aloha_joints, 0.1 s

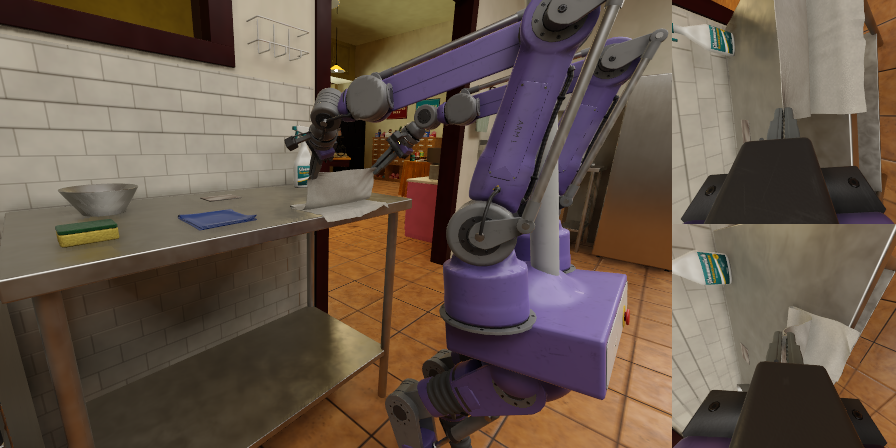R joints -10 -25 95 0 35 96, 410 -97 1014, 70 14 -70, -70 0 -71, 6. L joints 19 -20 99 48 53 -137, 411 183 1015, 66 -37 -65, -71 0 -71, 2. Torso joints 236. Camera -283 774 1102, 69 -68 -25, -70 -71 2
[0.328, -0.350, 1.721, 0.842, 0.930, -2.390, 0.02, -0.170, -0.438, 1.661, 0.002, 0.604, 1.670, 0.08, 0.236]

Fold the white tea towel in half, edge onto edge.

[0.294, -0.246, 1.607, 0.763, 0.960, -2.292, 0.00, -0.150, -0.319, 1.557, 0.035, 0.684, 1.639, 0.07, 0.236]
